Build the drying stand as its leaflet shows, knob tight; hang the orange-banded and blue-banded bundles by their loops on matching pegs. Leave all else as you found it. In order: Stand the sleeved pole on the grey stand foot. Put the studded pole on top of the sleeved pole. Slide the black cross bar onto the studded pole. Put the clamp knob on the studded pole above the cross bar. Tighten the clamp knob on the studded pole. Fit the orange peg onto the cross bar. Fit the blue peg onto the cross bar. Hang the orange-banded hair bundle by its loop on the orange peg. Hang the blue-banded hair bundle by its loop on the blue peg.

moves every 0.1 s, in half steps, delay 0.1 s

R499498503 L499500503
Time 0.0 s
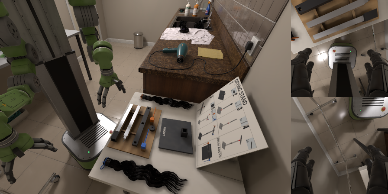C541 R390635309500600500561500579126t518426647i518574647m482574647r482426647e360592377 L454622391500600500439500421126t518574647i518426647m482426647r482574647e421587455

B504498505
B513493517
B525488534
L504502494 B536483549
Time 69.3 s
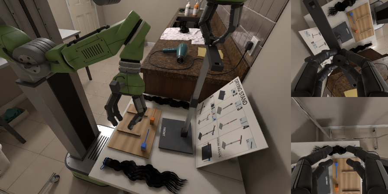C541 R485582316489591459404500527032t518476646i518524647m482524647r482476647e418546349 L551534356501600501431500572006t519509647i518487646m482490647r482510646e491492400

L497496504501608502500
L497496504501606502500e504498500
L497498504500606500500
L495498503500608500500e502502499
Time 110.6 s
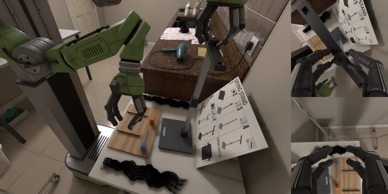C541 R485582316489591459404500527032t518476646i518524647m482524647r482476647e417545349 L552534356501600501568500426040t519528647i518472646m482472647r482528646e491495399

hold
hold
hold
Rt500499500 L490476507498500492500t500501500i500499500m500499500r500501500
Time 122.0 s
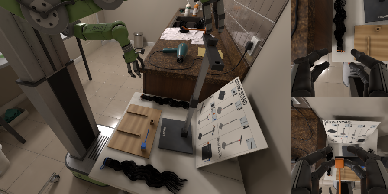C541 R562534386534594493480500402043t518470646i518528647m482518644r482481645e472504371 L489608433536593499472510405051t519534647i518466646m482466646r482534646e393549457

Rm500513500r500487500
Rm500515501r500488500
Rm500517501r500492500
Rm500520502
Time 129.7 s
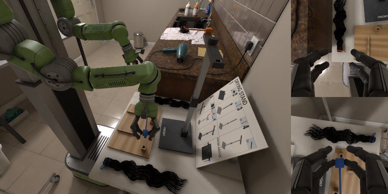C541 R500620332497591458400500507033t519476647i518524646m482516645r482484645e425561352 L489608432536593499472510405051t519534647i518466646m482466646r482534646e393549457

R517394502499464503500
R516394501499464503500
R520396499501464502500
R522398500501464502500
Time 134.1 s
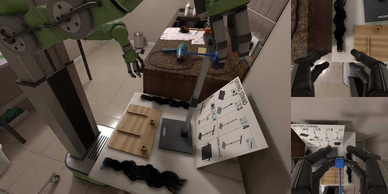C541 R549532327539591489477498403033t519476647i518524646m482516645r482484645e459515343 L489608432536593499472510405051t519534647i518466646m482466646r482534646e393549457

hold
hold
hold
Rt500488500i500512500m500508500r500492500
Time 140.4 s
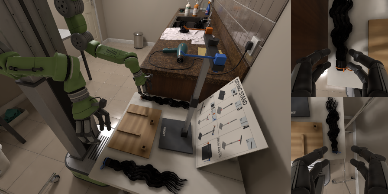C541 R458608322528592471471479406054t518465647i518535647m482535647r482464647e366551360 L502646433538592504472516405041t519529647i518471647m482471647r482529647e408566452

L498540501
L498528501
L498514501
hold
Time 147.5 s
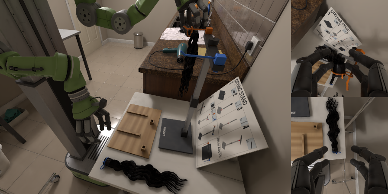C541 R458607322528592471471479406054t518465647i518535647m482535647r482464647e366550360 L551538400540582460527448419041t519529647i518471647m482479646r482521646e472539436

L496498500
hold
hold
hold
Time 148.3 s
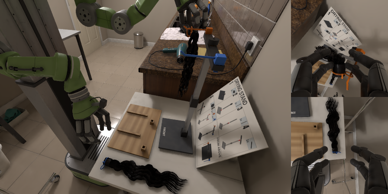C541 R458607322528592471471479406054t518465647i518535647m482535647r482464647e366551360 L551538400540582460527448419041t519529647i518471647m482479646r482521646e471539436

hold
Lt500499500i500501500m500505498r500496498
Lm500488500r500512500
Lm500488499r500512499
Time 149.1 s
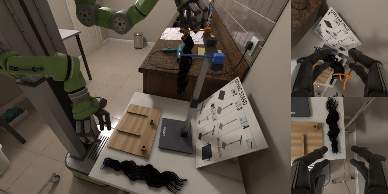C541 R458607322528592471471479406054t518465647i518535647m482535647r482464647e366551360 L551538400540582460527448419040t519528647i518472647m482467645r482532645e471539437

Lr500492503
Lr500491502
Lr500495500
Lr500500498
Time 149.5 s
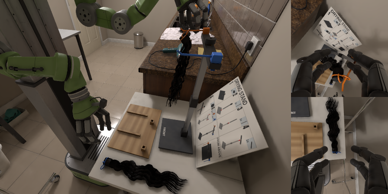C541 R458608322528592471471479406054t518465647i518535647m482535647r482464647e366551360 L551538400540582460527448419040t519528647i518472647m482472646r482526648e471539437

Lr500504497
Lr500504498
Lr500506499
Lr500506500
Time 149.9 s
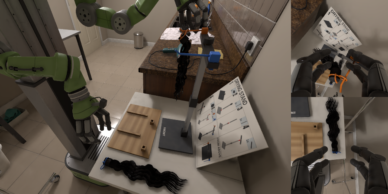C541 R458607322528592471471479406054t518465647i518535647m482535647r482464647e366551360 L551538400540582460527448419040t519528647i518472647m482472646r482526645e471539437

Lr500507501
Lr500505502
Lr500502503
Lr500498503
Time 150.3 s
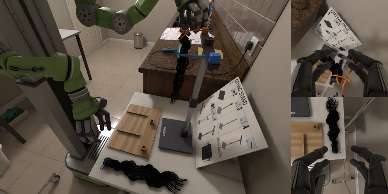C541 R458608322528592471471479406054t518465647i518535647m482535647r482464647e366551360 L551538400540582460527448419040t519528647i518472647m482472646r482531646e471539437

Lr500493502
Lr500491499
Lr500495497
Lr500499497
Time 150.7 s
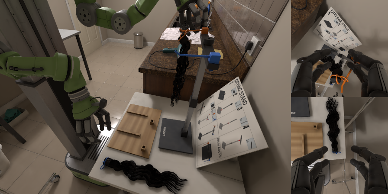C541 R458608322528592471471479406054t518465647i518535647m482535647r482464647e366551360 L551538400540582460527448419040t519528647i518472647m482472646r482527648e471539437

Lr500503498
Lr500504500
Lr500505501
Lr500506501
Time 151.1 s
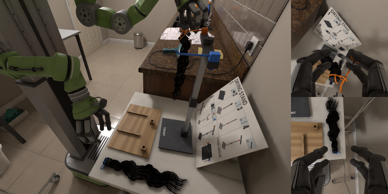C541 R458607322528592471471479406054t518465647i518535647m482535647r482464647e366551360 L551538400540582460527448419040t519528647i518472647m482472646r482525645e471539437

Lr500507502
hold
Lr500503501
Lr500498500
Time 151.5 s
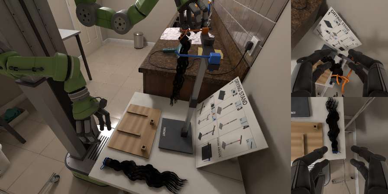C541 R458608322528592471471479406054t518465647i518535647m482535647r482464647e366551360 L551538400540582460527448419040t519528647i518472647m482472646r482531647e471539437

Lr500494498
Lr500490497
Lr500496499
Lr500501500
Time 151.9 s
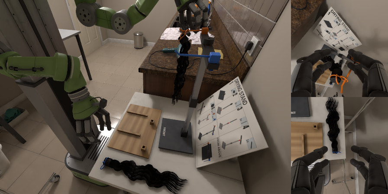C541 R458607322528592471471479406054t518465647i518535647m482535647r482464647e366551360 L551538400540582460527448419040t519528647i518472647m482472646r482527646e471539437

Lr500505501
Lr500507502
Lr500508502
Lr500507502
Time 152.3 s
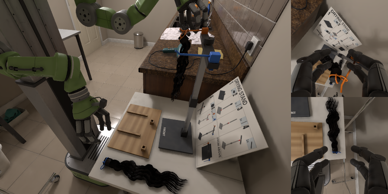C541 R458608322528592471471479406054t518465647i518535647m482535647r482464647e366551360 L551538400540582460527448419040t519528647i518472647m482472646r482527646e471539437

Lr500504501
Lr500499499
Lr500494498
Lr500491496
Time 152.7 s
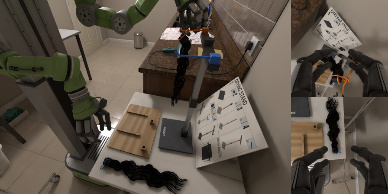C541 R458607322528592471471479406054t518465647i518535647m482535647r482464647e366551360 L551538400540582460527448419040t519528647i518472647m482472646r482532647e471539437

Lr500494498
Lr500499500
Lr500502501
Lr500503501
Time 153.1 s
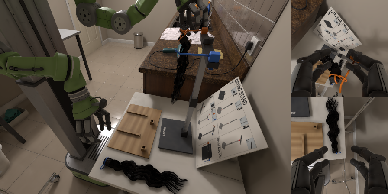C541 R458608322528592471471479406054t518465647i518535647m482535647r482464647e366551360 L551538400540582460527448419040t519528647i518472647m482472646r482524644e471539437

Lr500505502
Lr500506502
Lr500507503
hold
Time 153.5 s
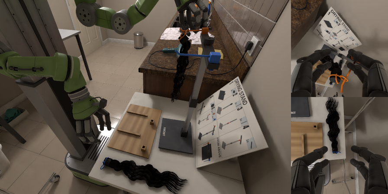C541 R458607322528592471471479406054t518465647i518535647m482535647r482464647e366551360 L551538400540582460527448419040t519528647i518472647m482472646r482528646e471539437

Lr500502501
Lr500497498
Lr500494497
Lr500494497
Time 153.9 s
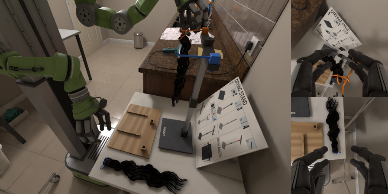C541 R458608322528592471471479406054t518465647i518535647m482535647r482464647e366551360 L551538400540582460527448419040t519528647i518472647m482472646r482531648e471539437

hold
Lr500500501
Lr500502501
hold
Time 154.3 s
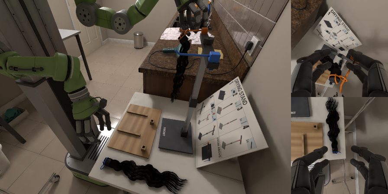C541 R458607322528592471471479406054t518465647i518535647m482535647r482464647e366551360 L551538400540582460527448419040t519528647i518472647m482472646r482525645e471539436

Lr500503501
Lr500504501
Lr500505501
hold
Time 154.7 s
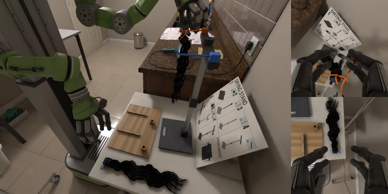C541 R458608322528592471471479406054t518465647i518535647m482535647r482464647e366551360 L551538400540582460527448419040t519528647i518472647m482472646r482528646e471539437

Lr500502500
Lr500500499
Lr500497498
Lr500496498
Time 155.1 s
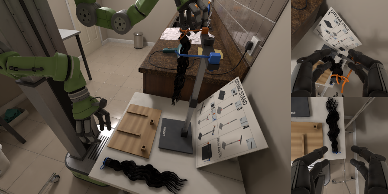C541 R458607322528592471471479406054t518465647i518535647m482535647r482464647e366551360 L551538400540582460527448419040t519528647i518472647m482472646r482530646e471539436

Lr500498500
hold
Lr500501501
Lr500501501
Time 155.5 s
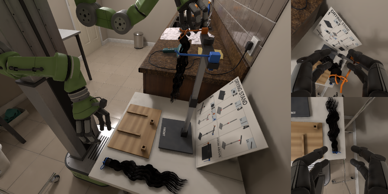C541 R458608322528592471471479406054t518465647i518535647m482535647r482464647e366551360 L551538400540582460527448419040t519528647i518472647m482472646r482527645e471539437

Lr500502501
Lr500502501
Lr500503501
hold
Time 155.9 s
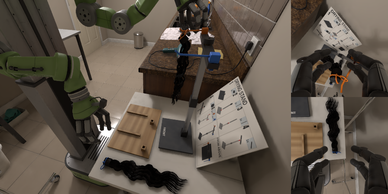C541 R458607322528592471471479406054t518465647i518535647m482535647r482464647e366551360 L551538400540582460527448419040t519528647i518472647m482472646r482528646e471539437

hold
Lr500501500
Lr500499499
Lr500498498
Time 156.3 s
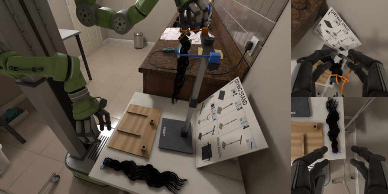C541 R458608322528592471471479406054t518465647i518535647m482535647r482464647e366551360 L551538400540582460527448419040t519528647i518472647m482472646r482529647e471539437

Lr500497498
hold
Lr500501500
Lr500502501
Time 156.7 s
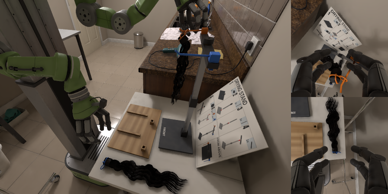C541 R458607322528592471471479406054t518465647i518535647m482535647r482464647e366551360 L551538400540582460527448419040t519528647i518472647m482472646r482526645e471539436

R500506500t500504500i500496500m500496500r500504500 L495492503m500500501r500502502
R501526497t500505500i500495500m500495500r500505500 L484472513r500502502
R504546494t500505500i500495500m500495500r500505500 L466458526
R507564492498500501500t500502500 L439466534
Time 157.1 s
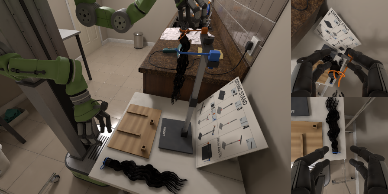C541 R459612321528592471471479406047t518469647i518532647m482531647r482468647e367551360 L549534402541582460527448419039t519528647i518472647m482472647r482528647e471538437

R508576494t500510497i500485496m500485496r500515496 L417486536
R510580493t500501500i500499500m500499500r500501500 L405512533
R509578491i500501500r500499500 L404536527
R507574492 L412556521505504502500
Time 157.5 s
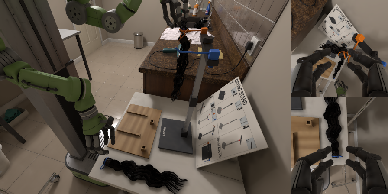C541 R461628319527592471471479407034t518474646i518524645m482524645r482475645e371557360 L531533409541582460527447420039t519528647i518472647m482472647r482528647e459539441

R507564492 L425570516510508502500
R506550495 L446588508515514503500
R504536495 L465602498520518503500
R504518498 L478606496521518502500
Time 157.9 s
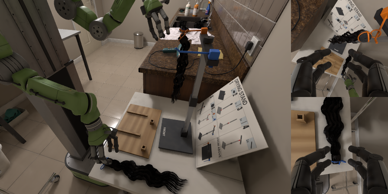C541 R463641318527592471471478407042t518471647i518529646m482529647r482471646e375561359 L517550412538585464521454414039t519528647i518472647m482472647r482528647e441549444

L482606496523518502500
L479604499523520502500
L476604506523520502500
L472602512521518501500
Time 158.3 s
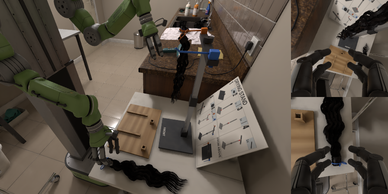C541 R463643317527592471471479407042t518471647i518529646m482529647r482471646e376562359 L513573412533591474508470405039t519528647i518472647m482472647r482528647e431557445

L469598518521518501500
L466596526521518501500
L464594534520518499500
L460590541518516500500
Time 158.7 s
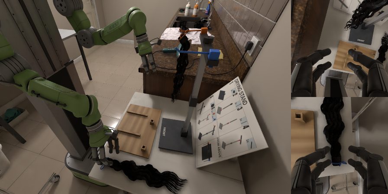C541 R463643317528592471471479407042t518471647i518529646m482529647r482471646e376562359 L506595417530594485494486401039t519528647i518472647m482472647r482528647e420561448

L458586544518516500500
L456586545518516500500
L458584544518514500500
L462578540518514500500
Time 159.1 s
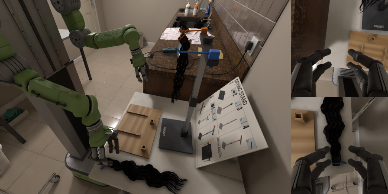C541 R463643317528592471471479407042t518471647i518529646m482529647r482471646e376562359 L497615427528596494482499402039t519528647i518472647m482472647r482528647e407562452

L467568537515512499500
L474552529511508499500
L481536519509506500500
L489518510
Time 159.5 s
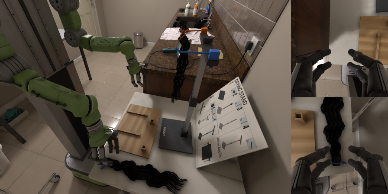C541 R463643317528592471471479407042t518471647i518529646m482529647r482471646e376562359 L491628434528596501474509404039t519528647i518472647m482472647r482528647e400562453

hold
L500500500
L500500500
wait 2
L500500500
L502500499
hold
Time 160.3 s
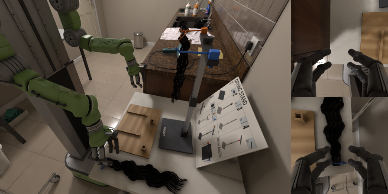C541 R463643317528592471471479407042t518471647i518529646m482529647r482471646e376562359 L490630435528596502473510404039t519528647i518472647m482472647r482528647e399562454

hold
R500510500501500502500
R500522500
R500530500
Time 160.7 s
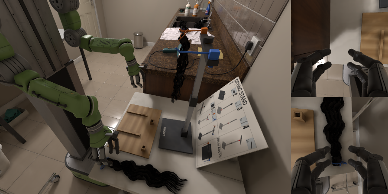C541 R463644317527592471472479406042t518471647i518529646m482529647r482471646e377562359 L490630435528596502473510404039t519528647i518472647m482472647r482528647e399562454

R500536500
R502536499
R500532500502500499500
R500526500
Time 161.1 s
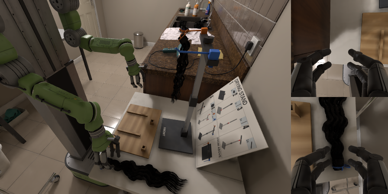C541 R463652317527592471472479406042t518471647i518529646m482529647r482471646e379564358 L490630435528596502473510404039t519528647i518472647m482472647r482528647e399562454

R498520501
hold
R500502500
hold
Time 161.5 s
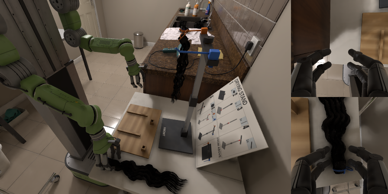C541 R463655317527592472471480406042t518471647i518529646m482529647r482471646e381565358 L490630435528596502473510404039t519528647i518472647m482472647r482528647e399562454

hold
Rm500491500r500510500
Rm500484497r500515498
Rm500481494r500519494
Rm500481493r500519493
Rm500481493r500519493
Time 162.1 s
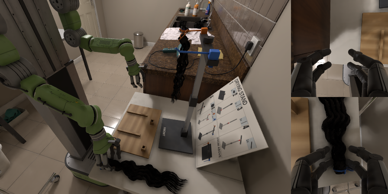C541 R463656317527592472471480406042t518471647i518529646m482522646r482478646e381565358 L490630435528596502473510404039t519528647i518472647m482472647r482528647e399562454

Rm500481493r500519493
hold
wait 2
R500474500
R501444502498500501500
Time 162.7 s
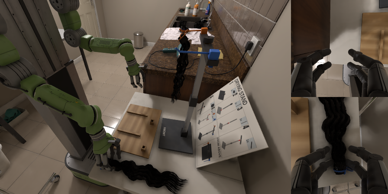C541 R463655317527592472471480406042t518471647i518529646m482521646r482479645e381565358 L490630435528596502473510404039t519528647i518472647m482472647r482528647e399562454

R508420507492498502500
R519408515485494506500
R530406523478490509500
R539408527471488510500
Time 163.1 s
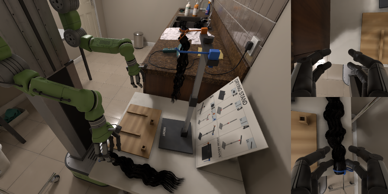C541 R466637319526590465475471407042t518471647i518529646m482521646r482479645e377562356 L490630435528596502473510404039t519528647i518472647m482472647r482528647e399562454

R542408530470488511500
R542410530468488512500
R542410530467486510500
R542410533467486510500
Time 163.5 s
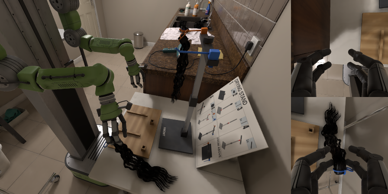C541 R475617325523582447487449415042t518471647i518529646m482521646r482479645e383560349 L490630435528596502473510404039t519528647i518472647m482472647r482528647e399562454

R542408533468488512500
R542408533468488512500
R541410531468486512500
R541410531467486510500
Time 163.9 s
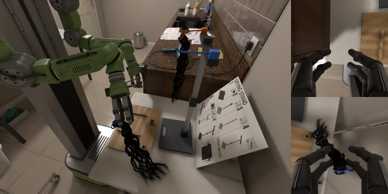C541 R483597331523569431500429429042t518471647i518529646m482521646r482479645e395557349 L490630435528596502473510404039t519528647i518472647m482472647r482528647e399562454

R541410531467488510500
R540410529468488512500 L498500501
R540410529468488512500
R538410530469486509500
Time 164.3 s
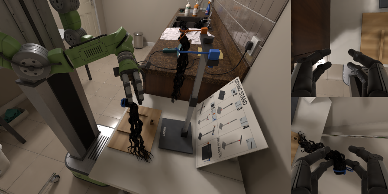C541 R493577338525553419513415449042t518471647i518529646m482521646r482479645e407552353 L490630435528596502473510404039t519528647i518472647m482472647r482528647e399562454

R538410530469486509500
R539412527467488510500
R541412524469488509500
R547418521472488507500
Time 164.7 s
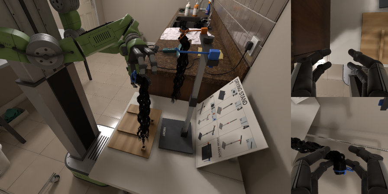C541 R502557344530534411524407472042t518471647i518529646m482521646r482479645e416545360 L490630435528596502473510404039t519528647i518472647m482472647r482528647e399562454

R555432510479490507500
R560448498485492506500
R554466492
R544482489497498499500
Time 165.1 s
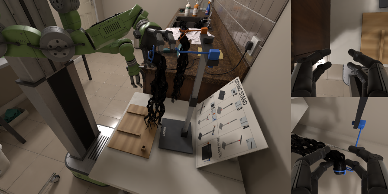C541 R514543345534523409530406487042t518471647i518529646m482521646r482479645e426541365 L490630435528596502473510404039t519528647i518472647m482472647r482528647e399562454

R523494493
R505498497
hold
R495498498500498500500
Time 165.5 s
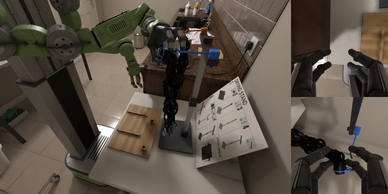C541 R519541344534522409530405488042t518471647i518529646m482521646r482479645e430540366 L490630435528596502473510404039t519528647i518472647m482472647r482528647e399562454

hold
hold
hold
hold
